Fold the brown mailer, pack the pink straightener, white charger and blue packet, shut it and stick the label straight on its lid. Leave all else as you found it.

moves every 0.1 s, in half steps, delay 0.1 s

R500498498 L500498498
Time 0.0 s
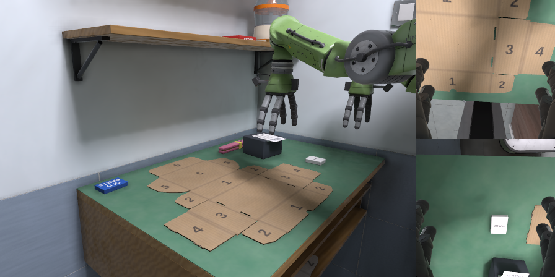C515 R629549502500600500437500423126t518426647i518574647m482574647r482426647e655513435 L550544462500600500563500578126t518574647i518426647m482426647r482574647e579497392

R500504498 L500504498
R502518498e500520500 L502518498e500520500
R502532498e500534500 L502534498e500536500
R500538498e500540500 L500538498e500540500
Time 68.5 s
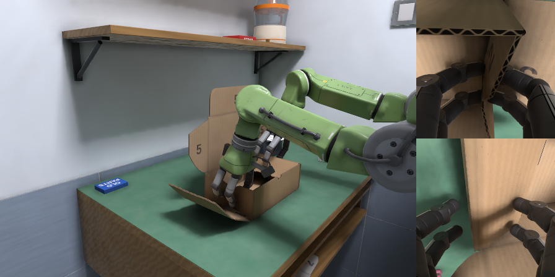C515 R545575468464593507439482423057t518467647i518540647m482534646r482466647e632526420 L513584423482597516433500426000t519507646i518493639m482494638r482508638e572531352

R496518500533504516500t500503499i500489499m500495499r500505499
R498514504531506516500i500488499m500497499r500503499
R500510506531508516500t500505498i500482498m500493498r500507498
R498508508531508518500t500506499
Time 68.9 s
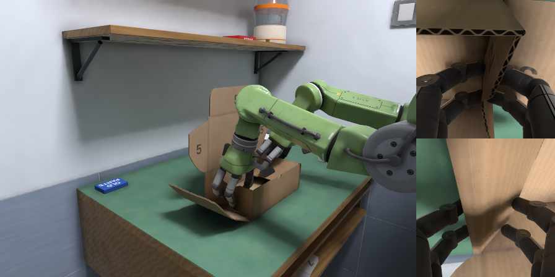C515 R544578469457586526437492422048t518472646i518536646m482527646r482473646e638529414 L513584423482597516433500426000t519507646i518493639m482494638r482508638e571531352

R500512508531506516500i500489499
R500516506533504514500t500504500i500491499m500495500r500505499
R500514502527502511500t500505499i500491499m500494499r500507499
Rt500496502i500500502m500504502r500496502
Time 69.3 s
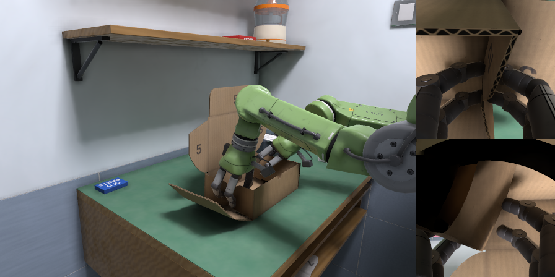C515 R544580471449573546434502425031t518479645i518525645m482521645r482479645e645532409 L513584423482597516433500426000t519507646i518493639m482494638r482508638e571531352

R500502498m500506502r500494502
Rr500493502
Rt500498500i500501501r500497501
hold
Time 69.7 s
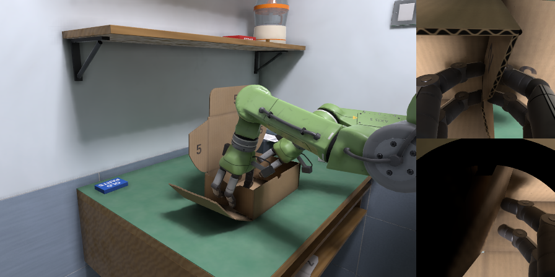C515 R543580471448569550434505425035t518475647i518526647m482524646r482474647e647532409 L513584423482597516433500426000t519507646i518493639m482494638r482508638e571531352

R502500502t500506500i500499500m500495500r500505500
R504502504t500505500m500495500r500506500
R506502506t500505500r500506500
R506502506t500505500i500498499m500495500r500506500
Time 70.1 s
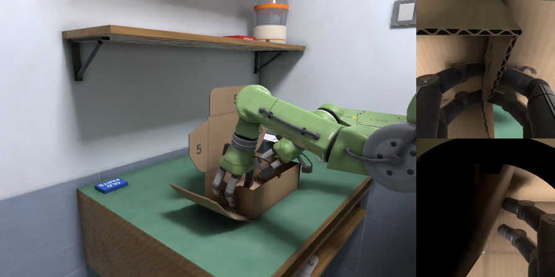C515 R544580471448569550434505425032t518479647i518527647m482521646r482477647e647532409 L513584423482597516433500426000t519507646i518493639m482494638r482508638e571531352

R504500506t500505500m500495500r500506500
R504500504t500505500r500506500
R504498504t500505500i500499500m500499500r500506500
Rt500505500m500501500r500506500
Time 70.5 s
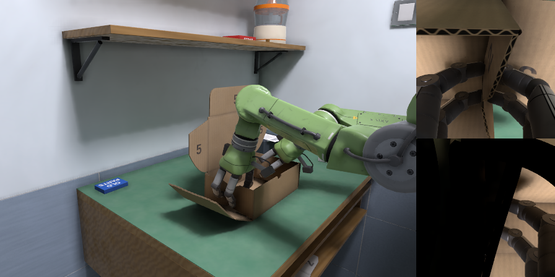C515 R545581472448569550434505425027t518484647i518527647m482518647r482484647e647532409 L513584423482597516433500426000t519507646i518493639m482494638r482508638e571531352

Rt500505500m500500499r500506500
Rt500505500m500499500r500501500
R500500500t500501499i500496499m500497499r500503498
Rt500509496i500483495m500484495r500515493
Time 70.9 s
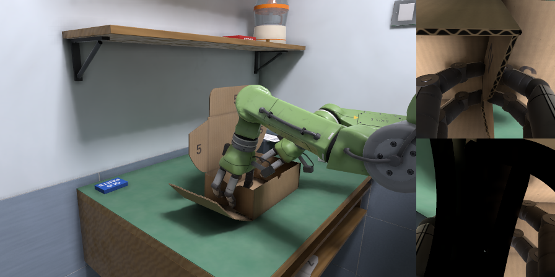C515 R545581472448569550434505425023t518490647i518528647m482520647r482488648e647532408 L513584423482597516433500426000t519507646i518493639m482494638r482508638e571531352

Rt500517491i500470489m500472487r500527486
Rt500522488i500466485m500466482r500534480
Rt500520488i500477490
Rt500517490i500479490m500472485r500528483 Lt499496498
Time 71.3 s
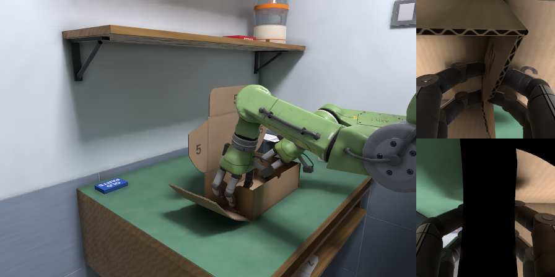C515 R545581473448569551434505425004t518494645i518514643m482513645r482493645e647532409 L513584423482597516433500426000t519507646i518493639m482494638r482508638e571531352

Ri500479489 Lt498494496
R500502496504500498500t500513493i500485493m500478489r500522488 Lt498492495
R502510498508500496500t500510495i500489495m500483492r500518491 Lt499489493
R504518498510500495500t500507496i500492497m500486494r500515493 Lt500487493
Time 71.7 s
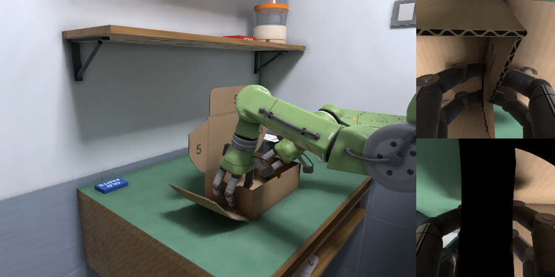C515 R545581473449568552434507425004t518495644i518514643m482512645r482493645e647533409 L513584423482597516433500426000t517508646i518494639m482494638r482508638e572531352

R506524498t500505498i500494498m500489496r500512495 Lt501485493
R508532498502500500500t500503498i500495499m500491496r500511495
R510540497502500500500i500497500r500511495
R510544495t500503499i500498500m500492497r500510496
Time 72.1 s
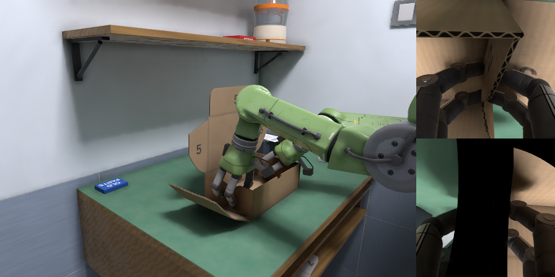C515 R545581473448566555434510425005t518494644i518515643m482512645r482492646e647533408 L513584423482597516433500426000t518506645i518492639m482494638r482508638e571531353

Rt500503499m500493497r500510496
Rt500503499i500499500m500494498r500509496
R510542497
R510540497504502504500t500503499
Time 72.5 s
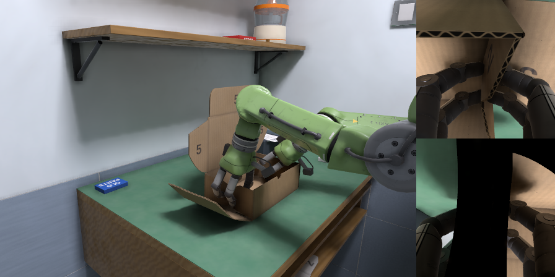C515 R545582473449568553435510425006t518493645i518516644m482512644r482491646e646533409 L513584423482597516433500426000t518506645i518492639m482494638r482508638e571531353

Rm500495499
Ri500499500r500509497
R512542499
R512548499508502506500
R514550499t501503499
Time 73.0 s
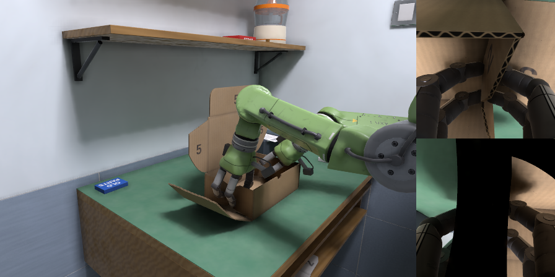C515 R545582473449568553435510425007t518493645i518516644m482512645r482491646e646533409 L513584423482597516433500426000t518506645i518492639m482494638r482508638e571531353

hold
R514550499
hold
hold
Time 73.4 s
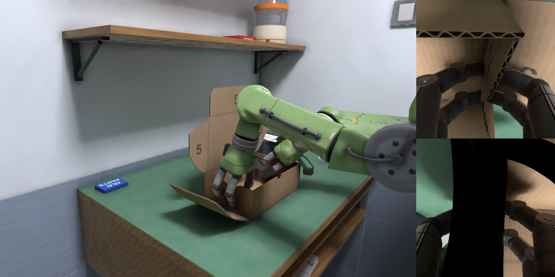C515 R545583472449569552435509425007t518492645i518515644m482511645r482490646e646532409 L513584423482597516433500426000t518506645i518492639m482494638r482508638e571531353

R514550501516502503500t500506497i500496499m500492497r500513494
R516550503518502501500t500507496m500491496r500514493
R516550503t500507497i500496498r500514494
hold
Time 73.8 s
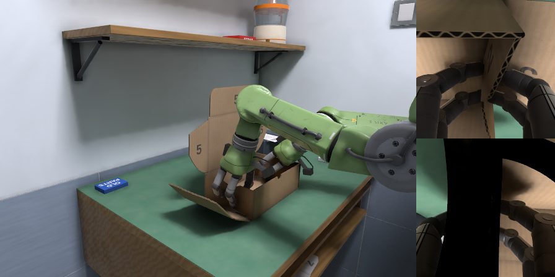C515 R545583472450569552434508425006t518493645i518514644m482512645r482491645e646532409 L513584423482597516433500426000t518506645i518492639m482494638r482508638e571531353

R516552503520500501500
R518556503
hold
hold
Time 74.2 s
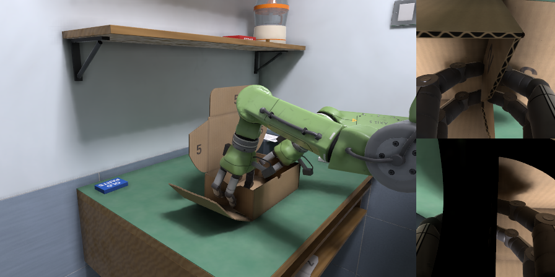C515 R545583472449569551433506426006t518493645i518514643m482512645r482491646e646532409 L513584423481597516433500426000t518506645i518492639m482494638r482508639e571531353

hold
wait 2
R514542501518498499500t500503498i500498499m500495498r500507497
R510526501512498499500t500501500i500501500m500499500r500501500
R506510502508500502500t500499500m500501500r500499500
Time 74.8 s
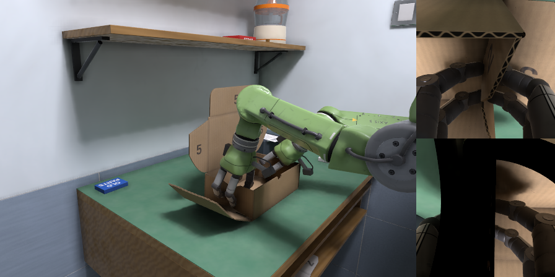C515 R545583472450570550433506426006t518492646i518514643m482512645r482491646e646532409 L513584423482597516433500426000t518506645i518492639m482494638r482508638e571531353

R502496500500506508500t500498500i500502500m500502500r500499500
R500494500i500502500m500503500r500499499
R500494500t500498499i500503500m500503500r500498499
R496492496504498506500t500491500i500508502m500507501r500492500
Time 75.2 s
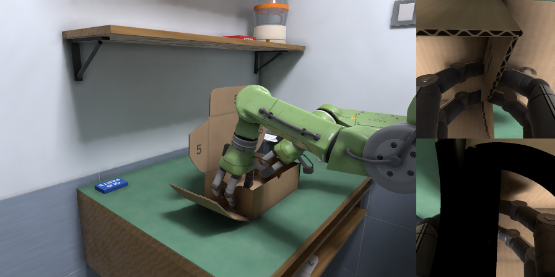C515 R545582472450571550433506426011t518490646i518517643m482514645r482489646e646533409 L513584423482597516433500426000t518506645i518492639m482494638r482508638e572531352

R492488494i500510503m500507501
R494490496t500493501i500511503m500505501
Ri500508502m500501501
R500500500i500506501m500499501
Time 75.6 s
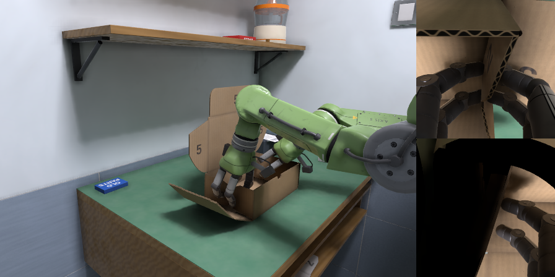C515 R544580472448569551434505425030t518481646i518527646m482521646r482482646e647532409 L513584423482597516433500426000t518505645i518492639m482494638r482508638e572531352

Rr500499500
Ri500501500m500499500
Ri500499500
Ri500501500m500499500
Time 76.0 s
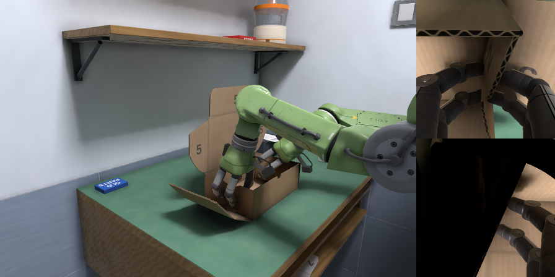C515 R544580472448569551434505425037t518480646i518533647m482520647r482480646e647532409 L513584423482597516433500426000t518505645i518492639m482494638r482508638e572531352

R500502500500498500500t500504500i500500499m500495500r500504500
R500502502i500499499
R502502504t500504500m500499499r500504500
R504502506t500504500m500501499r500504500
R504502506t500504500r500505500
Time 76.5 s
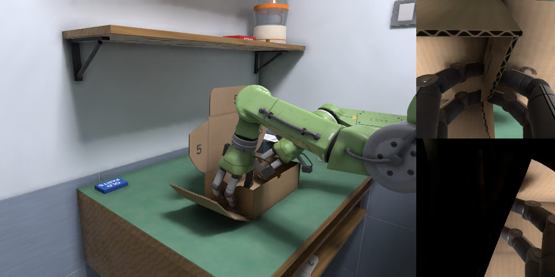C515 R544581472448569550435505425032t518485646i518532646m482519647r482484646e647532409 L513584423482597516433500426000t518505645i518492639m482494638r482508638e572531352

R504500506t500504500
R504500504t500504500m500500501r500505500
Rt500504500m500500501r500505500
Rt501504500m500499500r500505500
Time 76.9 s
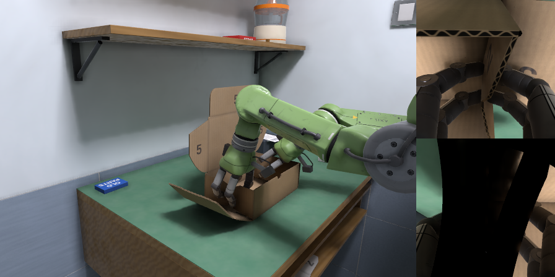C515 R545581473448569550435505425027t518489646i518533646m482522647r482488647e647532409 L513584423482597516433500426000t518505645i518492639m482494638r482508638e572531352

Rt501502500m500499499r500499500
Rt500508496i500486497m500484494r500513494
Rt500516491i500473492m500472488r500525486
Rt500521487i500465487m500465482r500533479
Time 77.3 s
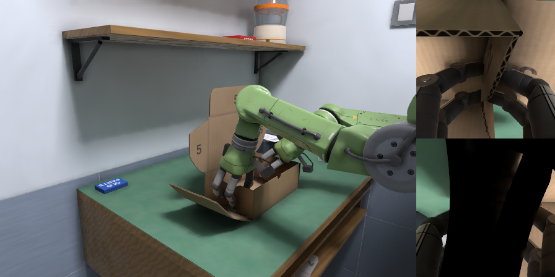C515 R545581473448569550435505425019t518492646i518527645m482519646r482491646e647532409 L513584423482597516433500426000t518505645i518492639m482494638r482508638e572531352

Ri500476490m500472486r500529482
Rt500516491i500484494
Rm500474487r500526484
hold
R500500496506500496500t500511494i500490496m500480491r500520489
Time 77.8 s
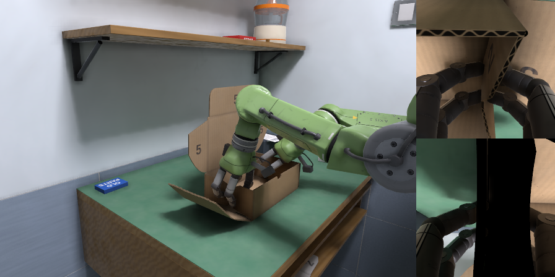C515 R545581473448569550435506425004t518496644i518516642m482514644r482495644e647532409 L513584423482597516433500426000t518506645i518492639m482494638r482508638e572531352

R500506498515500487500t500508496i500494498m500485494r500516492
R502510498517500487500t500506497i500497499m500488496r500513494
R504516498t500503498i500498500m500491497r500511495
R504518498t500502499i500499500m500494498r500510495
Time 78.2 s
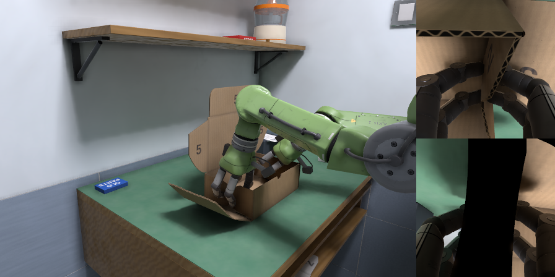C515 R545581473452567557435516426005t518497644i518518643m482514644r482493645e646532409 L513584423482597516433500426000t518505645i518492639m482494638r482508638e572531352

R504518498500500498500t500501500i500499500m500495499r500509496
Rt500501500m500496499r500508496
R504516498t500501500i500500501m500497500r500508497
Rt500501500r500507497
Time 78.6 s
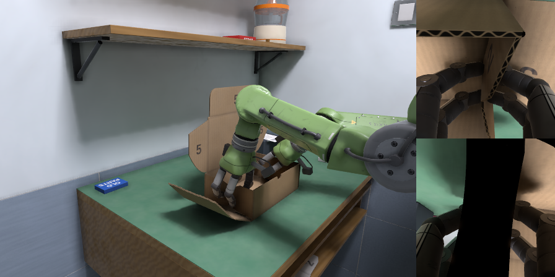C515 R545582473452567557435517426007t518496644i518519643m482514645r482493645e646532409 L513584423482597516433500426000t518505645i518492639m482494638r482508638e571531352

Rt500499500m500498500
Ri500499499
R504518498502500500500
R506524498502500502500t500501499i500502501m500495498
R510532497502500502500
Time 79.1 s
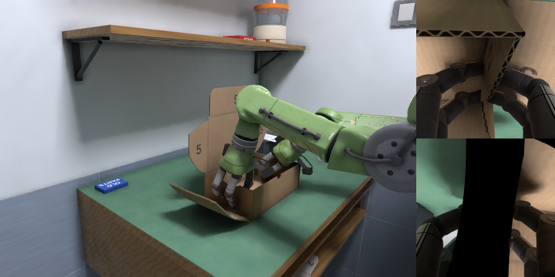C515 R545582473453567557435517426009t518495644i518519643m482514645r482493645e645533409 L513584423482597516433500426000t518505645i518492639m482494638r482508638e571531352

R512538499504500504500
R512540499i500501500
hold
R512540499
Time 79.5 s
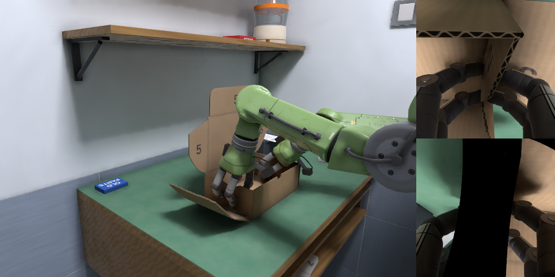C515 R545582473452567556435516426011t518495644i518522645m482514645r482492645e645532409 L513584423482597516433500426000t518505645i518492639m482494638r482508638e571531353

Rr500508497
hold
hold
R510528501506502504500t500504499i500497500m500493498r500511496
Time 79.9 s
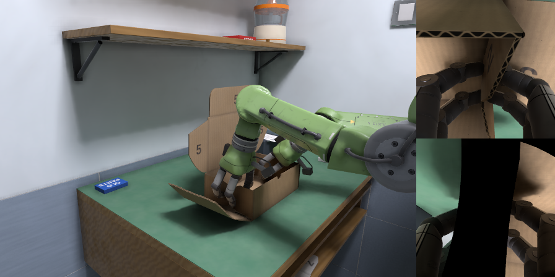C515 R545583473453569555436516425011t518495644i518522644m482513644r482491645e645532409 L513584423482597516433500426000t518505645i518492639m482494638r482508638e571531353

R508516502t500511495i500486496m500483493r500521490
R504506502506500504500t500517490i500477490m500475486r500530482
R500496500m500474486
R500496500504500504500r500529482
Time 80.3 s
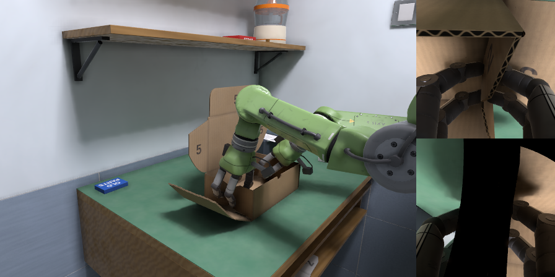C515 R545583473454570555436516425005t518497644i518518644m482513644r482493645e645532409 L513584423482597516433500426000t518505645i518492639m482494638r482508638e571531352

Ri500482492m500474486
Rt500512493i500485494m500477488r500525485
Rt500508496i500491497m500483492r500520489
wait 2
Rt500509495
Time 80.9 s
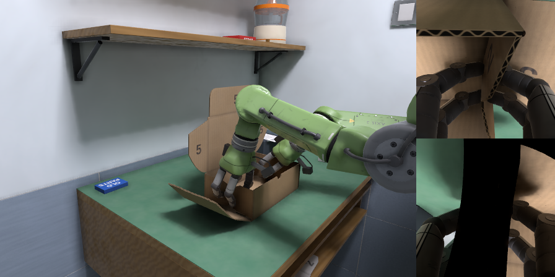C515 R545582473454569555435517426005t519497644i518518644m482513644r482493645e645532409 L513584423482597516433500426000t518505645i518492639m482494638r482508638e572531352

hold
Rm500482492
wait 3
R500496500
hold
R500496500
hold
hold
R502506500504500504500
R504514500
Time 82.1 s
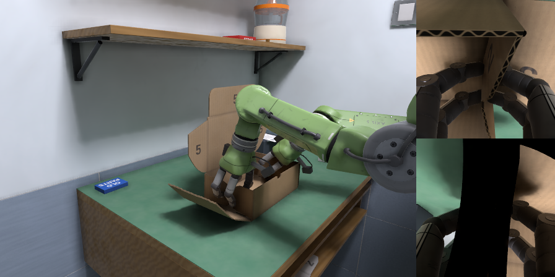C515 R545582473454569556435517426005t519497644i518518644m482513644r482493645e645532409 L513584423482597516433500426000t518505645i518492639m482494638r482508638e572531352

R506518500504500506500t500510495i500489496m500480491r500522488
R506524500506500506500t500512493i500485494m500477488r500525485
R508532500506498506500t500514492i500482492m500474486r500527483
R510538499506498508500t500515491i500480491r500529482
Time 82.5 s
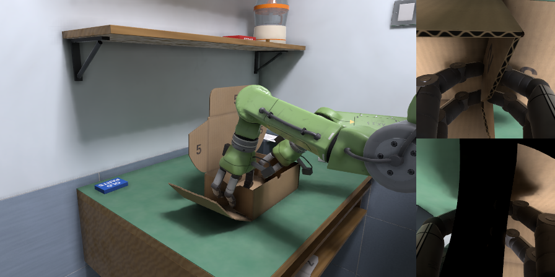C515 R545583473454569556435517426005t519497644i518518644m482513644r482493645e645532409 L513584423482597516433500426000t518505645i518492639m482494638r482508638e571531352

hold
R512538501r500529482
R512538501i500482492
hold
Rt500513492i500485493m500478488r500526484
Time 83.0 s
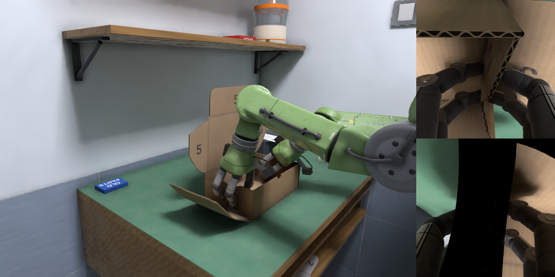C515 R545583473453569555436516425004t518497644i518517643m482512644r482493645e645532409 L513584423482597516433500426000t518505645i518492639m482494638r482508638e571531352

R512542501t500510494i500490496m500482492r500521488
R512546501510500507500t500507496i500494498m500486494r500518491
Rt500506497i500496499m500489496r500516493
Rt500505497i500498499m500491496r500514493
Rt500504498i500499500m500492497r500513494
Ri500501500m500493497r500512494
